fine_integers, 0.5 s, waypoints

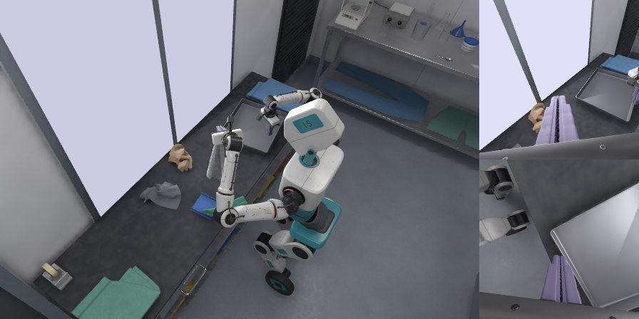R 394 -237 183, -6 -11 -99, 89 -47 0, 1. L 484 159 495, 65 -54 -53, -64 -77 1, 3. Base. Camera -141 1060 1639, 31 -55 -78, -84 -55 6
39397,-23657,18257,26291,15880,-1687,64,48361,15858,49549,23424,-8338,13003,253,0,0,0

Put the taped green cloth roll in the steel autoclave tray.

39395,-23818,18256,26310,15881,-1648,532,48386,15701,49598,23445,-8332,13001,0,57,3,601
